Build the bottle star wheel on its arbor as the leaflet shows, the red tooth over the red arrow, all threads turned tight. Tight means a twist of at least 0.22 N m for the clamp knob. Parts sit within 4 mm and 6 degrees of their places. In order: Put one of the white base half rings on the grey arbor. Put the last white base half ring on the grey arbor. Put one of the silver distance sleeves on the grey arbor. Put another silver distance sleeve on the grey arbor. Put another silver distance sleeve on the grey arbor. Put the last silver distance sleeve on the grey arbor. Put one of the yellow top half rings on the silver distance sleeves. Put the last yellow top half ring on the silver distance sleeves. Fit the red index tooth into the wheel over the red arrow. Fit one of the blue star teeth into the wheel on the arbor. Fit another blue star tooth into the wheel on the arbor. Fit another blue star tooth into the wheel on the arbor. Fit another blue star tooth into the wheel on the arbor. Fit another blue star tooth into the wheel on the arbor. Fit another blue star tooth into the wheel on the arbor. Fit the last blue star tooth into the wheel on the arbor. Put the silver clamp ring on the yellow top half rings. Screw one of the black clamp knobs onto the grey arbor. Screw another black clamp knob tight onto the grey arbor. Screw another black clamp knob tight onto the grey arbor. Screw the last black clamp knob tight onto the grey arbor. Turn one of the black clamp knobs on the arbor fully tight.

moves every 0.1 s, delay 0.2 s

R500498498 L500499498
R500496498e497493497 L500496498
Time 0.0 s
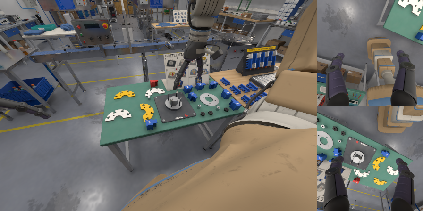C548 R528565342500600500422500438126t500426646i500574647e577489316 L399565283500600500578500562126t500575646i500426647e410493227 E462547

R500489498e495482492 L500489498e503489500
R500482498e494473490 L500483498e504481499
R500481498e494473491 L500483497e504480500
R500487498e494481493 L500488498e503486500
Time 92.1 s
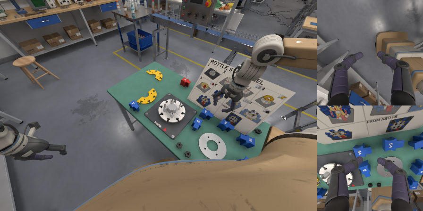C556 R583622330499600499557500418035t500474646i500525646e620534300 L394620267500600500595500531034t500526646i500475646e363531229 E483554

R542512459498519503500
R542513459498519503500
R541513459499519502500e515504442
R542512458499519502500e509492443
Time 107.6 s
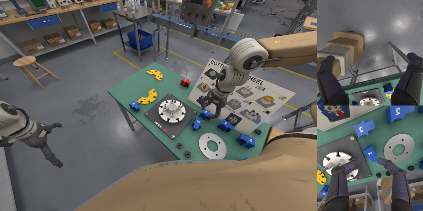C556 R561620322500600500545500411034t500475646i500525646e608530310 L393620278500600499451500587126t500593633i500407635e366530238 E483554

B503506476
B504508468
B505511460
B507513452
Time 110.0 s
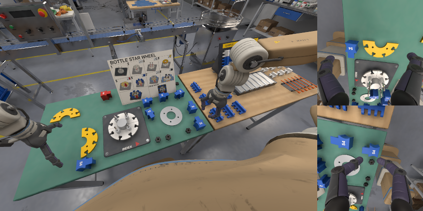C556 R561620322500600501545501411034t500475646i500525646e608530312 L393620278500600499451501587126t500593633i500407635e367530235 E483554

B504508470
B503506478
B502504486
hold
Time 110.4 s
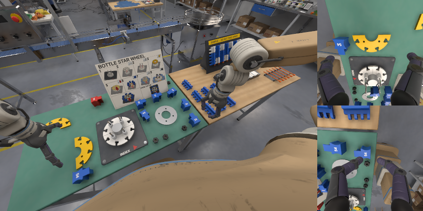C556 R561620322500600501545501411034t500475646i500525646e608530311 L393620278500600499451501587126t500593633i500407635e366530237 E483554

hold
hold
L501511499
L501525498
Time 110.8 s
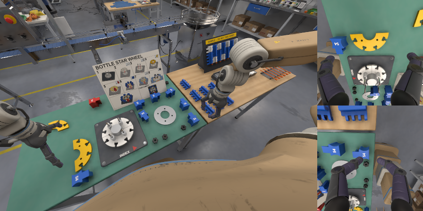C556 R561620322500600501545500411034t500475646i500525646e608530310 L393620278500600499451500587126t500593633i500407635e366530238 E483554

L501536498
L501542498
L501539497
L500531498
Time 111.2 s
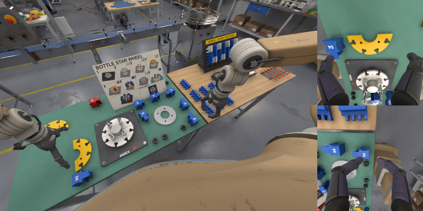C556 R561620322500600500545500411034t500475646i500525646e608530310 L393633278500600499451501587126t500593633i500407634e366535240 E483554

L500524499
L500520498
L501511498
hold
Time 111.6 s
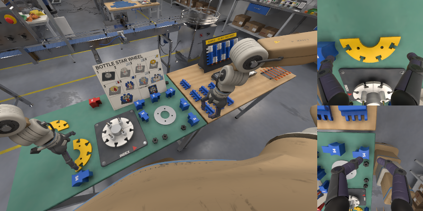C556 R561620322500600500545500411034t500475646i500525646e608530310 L393646277500600499451501587126t500593633i500407634e368544243 E483554

L500499499
L500499499501499500500
hold
hold
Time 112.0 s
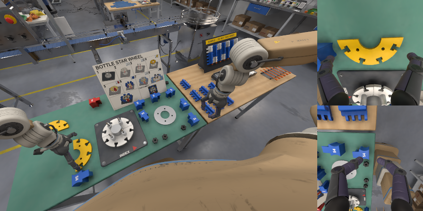C556 R561620322500600500545500411034t500475646i500525646e608530310 L393648277500600500450500587126t500593633i500407634e368546243 E483554

L500498499
hold
L500498500
hold
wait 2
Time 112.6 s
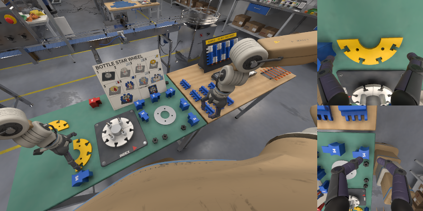C556 R561620322500600500545500411034t500475646i500525646e608530310 L393648278500600500450500587126t500593633i500407634e368546242 E483554

L501508499
L501517499e505508507
L501518499
L501514499t500496504i500506504
L500508499t500489508i500512508
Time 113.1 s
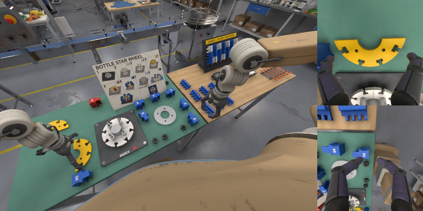C556 R561620322500600500545500411034t500475646i500525646e608530310 L393652278500600500450500587126t500593633i500407634e369548244 E483554

L500503498t500489509
L500500499t500488508i500512508
Lt500499500i500502501
L500500499t500496501i500508503
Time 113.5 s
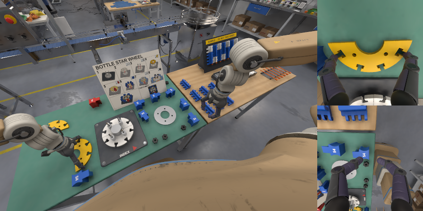C556 R561620322500600500545500411034t500475646i500525646e608530310 L394657277500600500450500587126t500586639i500414640e370550245 E483554

Lt500493502i500514505
Lt500491504i500516506
Lt500490505
hold
Li500514506
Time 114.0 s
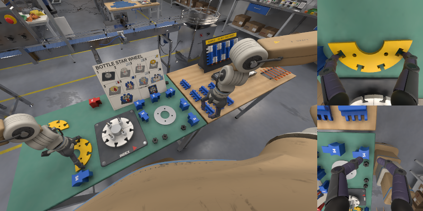C556 R561620322500600500545500411034t500475646i500525646e608530310 L394657278500600500450500587126t500585640i500416640e369550245 E483554

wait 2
L500491499
L500481499
L500476499
L501476499
L501475499
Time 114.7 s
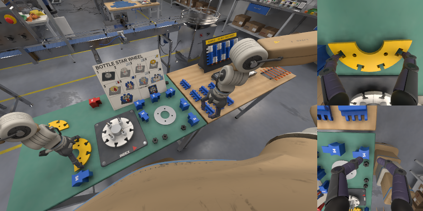C556 R561620322500600500545500411034t500475646i500525646e608530310 L394653277500600500450500587126t500584640i500416640e369548244 E483554

L501476499
L501476500
L504476502
L514476507
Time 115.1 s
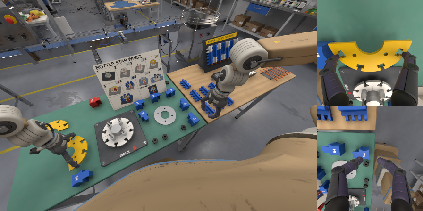C556 R561620322500600500545500411034t500475646i500525646e608530310 L394643277500600500450500587126t500584640i500416640e367543242 E483554

L525475513
L537473520500501500500e522484532
L546473525500502500500e529482539
L550478526e536486541
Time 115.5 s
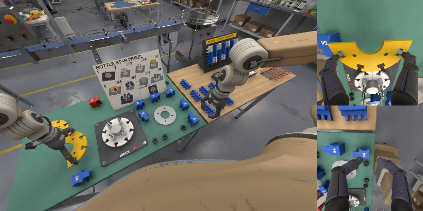C556 R561620322500600500545500411034t500475646i500525646e608530311 L399633281500600500450500587126t500584640i500416640e369538245 E483554

L553484528499501500500e544486542
L553491528500501500500e548490539
L552496528e547498533
L551498527500502499500e548501528
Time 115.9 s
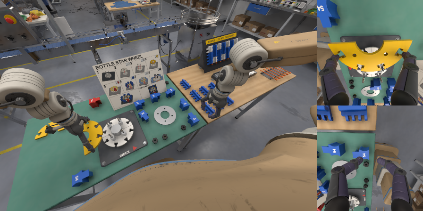C556 R561620322500600500545500411034t500475646i500525646e608530310 L420624293500600500452500587126t500584640i500416640e384530263 E483554

L548500525
L533504518501501500500
L519508510
L507506503
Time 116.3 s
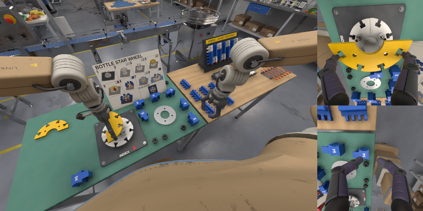C556 R561620321500600500545500411034t500475646i500525646e608530310 L442623305500600499453501588126t500584640i500416640e404530275 E483554

L501501500
hold
hold
hold
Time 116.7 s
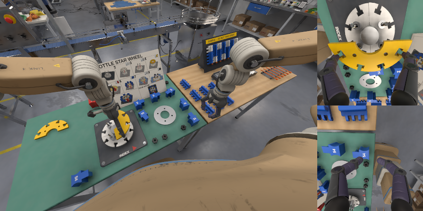C556 R561620321500600500545500411034t500475646i500525646e608530310 L447626308500600500454500589126t500584640i500416640e410532278 E483554

hold
L498499498
hold
L499499498
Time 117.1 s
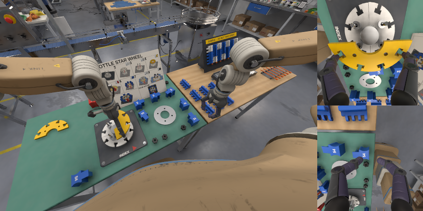C556 R561620321500600500545500411034t500475646i500525646e608530310 L447626309500600500454500589126t500584640i500416640e410532278 E483554

hold
hold
L499502498501500498500
L499505498502500496500
L499505498
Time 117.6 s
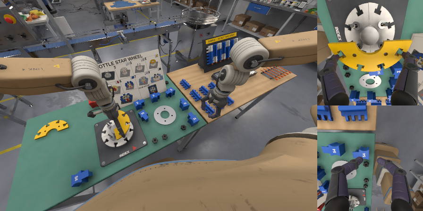C556 R561620321500600500545500411034t500475646i500525646e608530310 L447626308500600500454500589126t500584640i500416640e410532278 E483554

L499504499
L500503499
hold
hold
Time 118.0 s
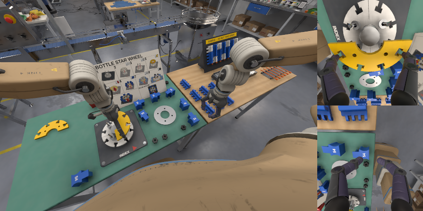C556 R561620321500600500545500411034t500475646i500525646e608530310 L447629308503600502454500589126t500584640i500416640e407534277 E483554

hold
L499506498
L499514499
L499517499
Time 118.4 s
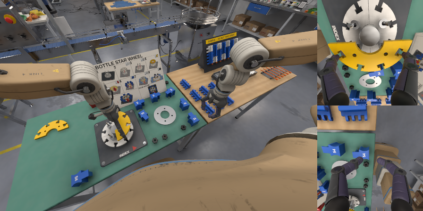C556 R561620321500600500545500411034t500475646i500525646e608530310 L447630309503600502454500589126t500584640i500416640e407535277 E483554

L499515499
L500511498
L500507498
hold
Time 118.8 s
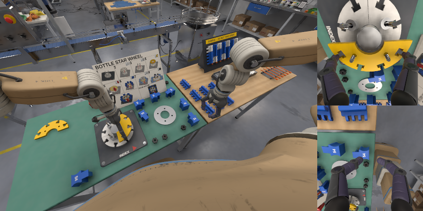C556 R561620321500600500545500411034t500475646i500525646e608530310 L447637309503600501454500589126t500584640i500416640e408540277 E483554

L499500499
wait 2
Lt500494503i500511505
Lt500498501i500504502
Lt500501499i500499499
Lt500503498i500497498
Lt500505496i500495496
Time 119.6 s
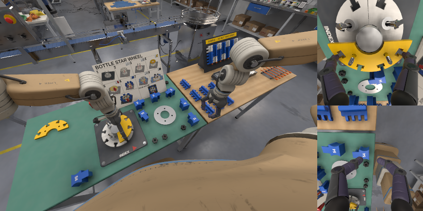C556 R561620322500600500545500411034t500475646i500525646e608530310 L447638309503600501454500589126t500585640i500415640e409541278 E483554

L500499498t500510492i500490494
Li500490493
Lt500504497i500495497
L499497499
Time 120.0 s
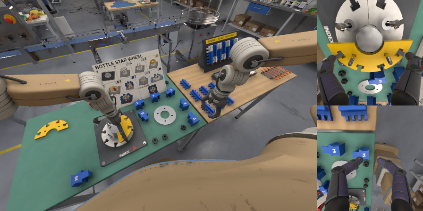C556 R561620321500600500545500411034t500475646i500525646e608530310 L447639309503600502454500589126t500593634i500408635e409541278 E483554

L498489498
L496481497500499500500
L487478495500494500500
L475479492500489500500t500499501i500501501
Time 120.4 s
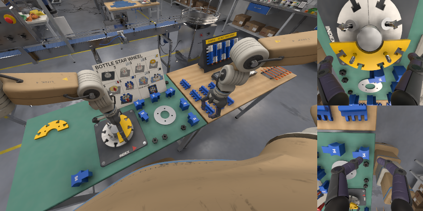C556 R561620321500600500545500411034t500475646i500525646e608530310 L446636308503600502453500588126t500595632i500405633e408540277 E483554

L459479487499483500500i500502501
L448482483499478500500
L442488481499475500500e456491472
L440492481499474501500
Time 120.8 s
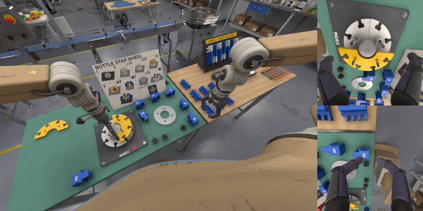C556 R561620321500600500545500411034t500475646i500525646e608530310 L433627304502600502437500577126t500594633i500406634e397535273 E483554

L439494481499474501500
L438495480499473501500
L439495480499473500500
L439495481499473500500
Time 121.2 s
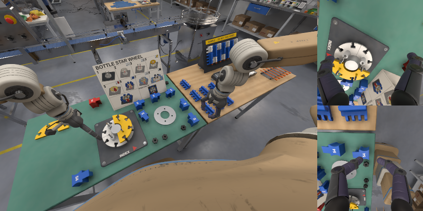C556 R561621322500600500545500411034t500475646i500525646e608530310 L408625296501600502412500547126t500594633i500407634e379533259 E483554

L441496481499474501500
L439495481499474501500e483498469
L439495481499474501500e487498473
L441495482499474501500e491499479
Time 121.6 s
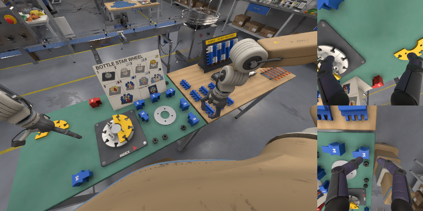C556 R561621322500600500545500411034t500475646i500525646e608530310 L382623288501600501400501509126t500594633i500407634e368533242 E483554

L441495482499474501500
L444495483500476501500
L456496485500481501500
L470497489500487501500
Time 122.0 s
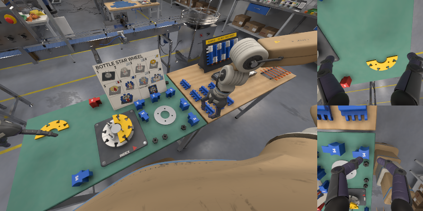C556 R561620322500600500545500411034t500475646i500525646e608530310 L356621280501600500404501470126t500594633i500407634e363533231 E483554

L484497494500493501500
hold
hold
L502499500500500501500
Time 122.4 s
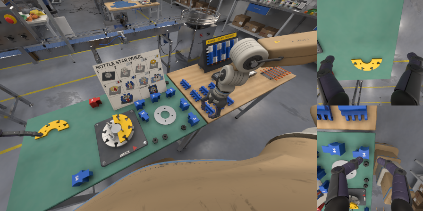C556 R561620322500600500545500411034t500475646i500525646e609530310 L345621276501600500411501455126t500594633i500407634e362533229 E483554

hold
hold
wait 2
L502498500
L503498500
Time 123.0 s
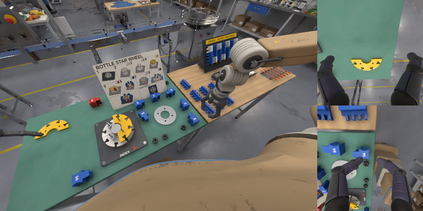C556 R561620322500600500545500411034t500475646i500525646e608530310 L345621277500600500411500455126t500594633i500407634e362533229 E483554

hold
hold
hold
B500501497
B499503487
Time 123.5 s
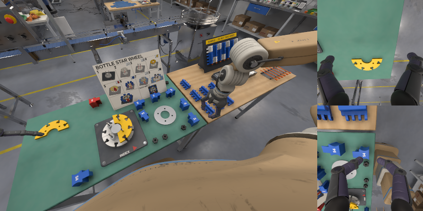C556 R561620322500600500545500411034t500475646i500525646e608530310 L345621277500600500411500455126t500594633i500407634e362533229 E483554

B498505473
B497508460
B495511448
B495513439
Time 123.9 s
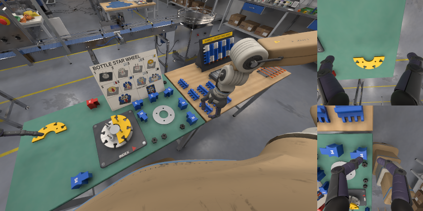C556 R561620322500600500545500411034t500475646i500525646e609530310 L345621277500600500411500455126t500594633i500407634e362533229 E483554

B495515430
B494516427
B494516426
B494515429
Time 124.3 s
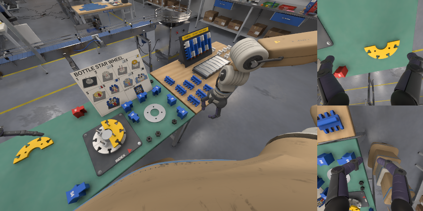C556 R561620322500600501545501411034t500475646i500525646e608530310 L345621277500600500411500455126t500594633i500407634e362533229 E483554

B495514436
B496512445
B496509456
B497506471
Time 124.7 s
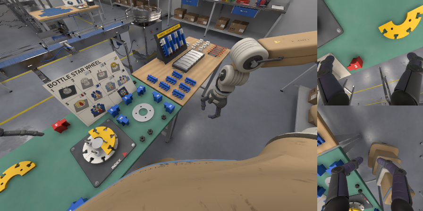C556 R561620322500600501545501411034t500475646i500525646e608530311 L345621277500600500411500455126t500594633i500407634e362533229 E483554

L502498499500500500500 B499504484
L501498499
hold
hold
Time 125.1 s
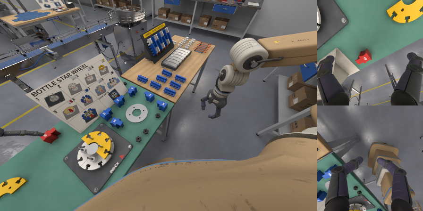C556 R561620322500600501545501411034t500475646i500525646e608530311 L345621277500600500411500455126t500594633i500407634e362533230 E483554

hold
E504500
E523500
E554500
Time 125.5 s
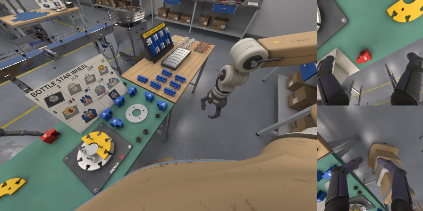C556 R561620322500600500545500411034t500475646i500525646e608530310 L345621277500600500411500455126t500594633i500407634e362533229 E483554

E586500
E606500
E605500
E583500
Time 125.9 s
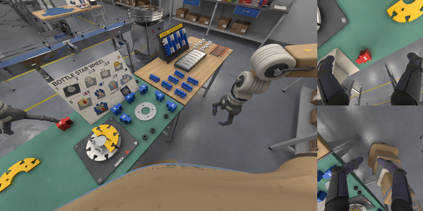C556 R577620309500600500528500404034t500475646i500525646e621530289 L356621304500600500404500472126t500594633i500407634e365533254 E493554

E551500
hold
hold
hold
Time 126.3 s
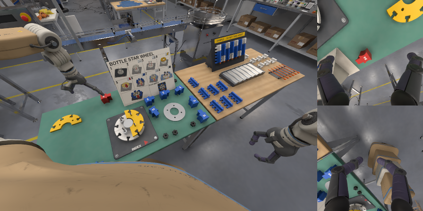C556 R602620272500600500488500401034t500475646i500525646e635530237 L397621354500600500401500511126t500594633i500407634e385533304 E516554

hold
hold
hold
L491504493500497500500
L481511487500494500500
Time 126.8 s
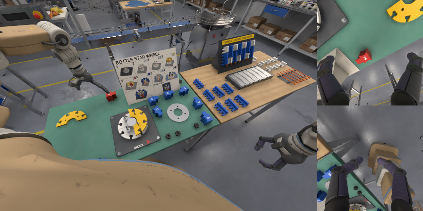C556 R602620271500600500487500401034t500475646i500525646e635530234 L399621355500600500401500513126t500594633i500407634e386533306 E517554

L470517481500490500500
L462521476500487500500
L458524474500486500500
L457525473501486500500
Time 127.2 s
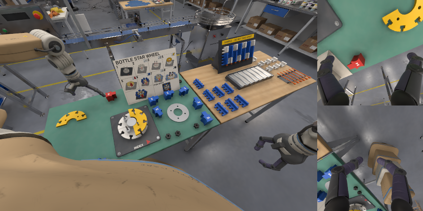C556 R602620270500600500487500401034t500475646i500525646e635530234 L390627350500600500400500502126t500594633i500407634e381536302 E517554

L457526473501485500500
L458525473500485500500
L459523474500486501500
L462521476501488501500
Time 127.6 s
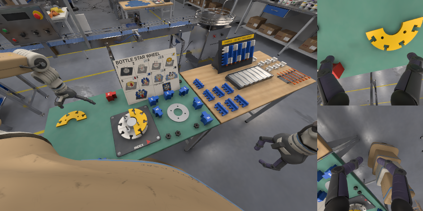C556 R603620271500600500487500401034t500475646i500525646e636530235 L371638338501600500402501480126t500594633i500407634e373541292 E517554

L470517480501490501500
L480511486500493500500
L490504493
hold
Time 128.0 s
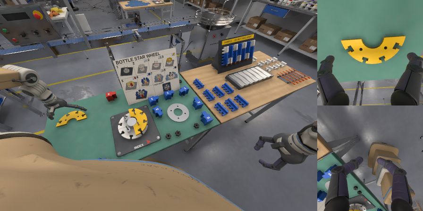C556 R603620271500600500487500401034t500475646i500525646e636530235 L357648329500600500407500464126t500594633i500407634e370545287 E517554

hold
hold
hold
L501507500
L502516501501499500500
